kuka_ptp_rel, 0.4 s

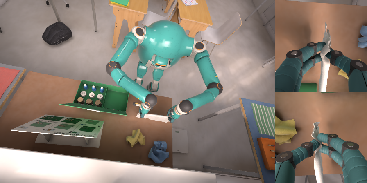R joints 103 47 -63 84 86 -97 -120, 566 -105 170, -1 -1 -100, -100 1 1, 0, tips 0 -11 144, 12 2 146, -12 2 144. L joints 103 47 -63 84 -94 97 59, 566 103 169, -1 0 -100, 100 0 -1, 0, tips 0 14 144, 12 1 146, -12 0 145. Torso joints 391. Base. Camera 846 -265 1028, -45 12 -89, -11 98 18

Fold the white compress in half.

R: PTP_REL {A1 1.95, A2 -2.56, A3 -2.13, A4 -8.62, A5 0.04, A6 1.53, A7 -5.50}
R: GRIP(0.1)
L: PTP_REL {A1 1.25, A2 -3.03, A3 -0.76, A4 -8.83, A5 -1.11, A6 -0.84, A7 -5.61}
L: GRIP(0.2)
